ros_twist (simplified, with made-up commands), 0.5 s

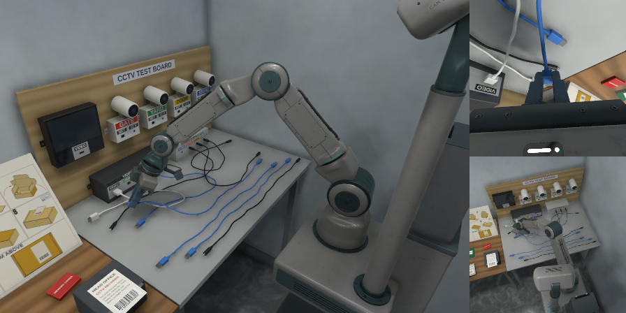R 621 326 83, 30 41 -86, -80 60 0, 14. Base. Camera -84 785 717, 49 -71 -51, -81 -59 3

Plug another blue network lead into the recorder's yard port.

twist: {linear: {x: 0.063, y: -0.078, z: -0.001}, angular: {x: 0.00, y: -0.01, z: -0.70}}
gripper: {position: 0.000}
cmd_vel: {linear: {x: 0.000, y: 0.000}, angular: {z: 0.000}}
